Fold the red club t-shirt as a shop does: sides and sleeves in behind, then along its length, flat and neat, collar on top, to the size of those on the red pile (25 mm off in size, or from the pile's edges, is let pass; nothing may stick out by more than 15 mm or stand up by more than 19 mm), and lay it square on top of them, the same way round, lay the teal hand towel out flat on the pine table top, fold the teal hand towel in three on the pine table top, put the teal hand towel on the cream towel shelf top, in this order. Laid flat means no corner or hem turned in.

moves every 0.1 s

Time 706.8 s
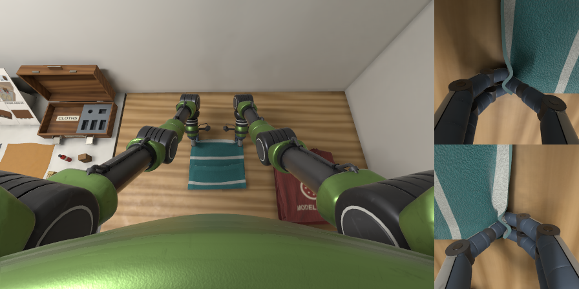C568 R528739352500600490500510600000t500492644i512503646m488503646e543638304 L470739352500599490500490401000t500507644i512494645m488497646e456638304 E500568

R500489495513500500500 L500489493514500500500
R500482492517500500500 L500483490518500501500
R500478487520500500500 L500478486521500501500
R500475483521500500500 L500475483522500500500
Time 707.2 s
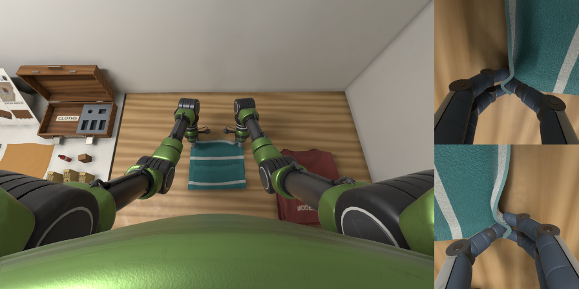C568 R528734350500600509499491600000t500492644i512503646m488503646e547650283 L470734350500600509500509400000t500506644i512495645m488497646e452650282 E500568

R500474479521500499500 L500473478521500500500
R500474476519500500500 L500473475519500500500
R500476471517500500500 L500475471517500500500
R500479468516500500500 L500478468516500500500
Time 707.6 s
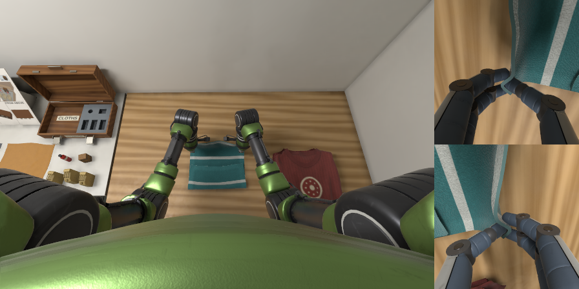C568 R528725344500595532500468595000t500493644i512503646m488502646e552656260 L470725343500595532500532405000t500505644i512495645m488497646e447656259 E500568

R500483465515500500500 L500482465515500500500
R500486464513500500500 L500486464513500500500
R500489462512500500500 L500490462512500500500
R500493462511500500500 L500493462511500500500
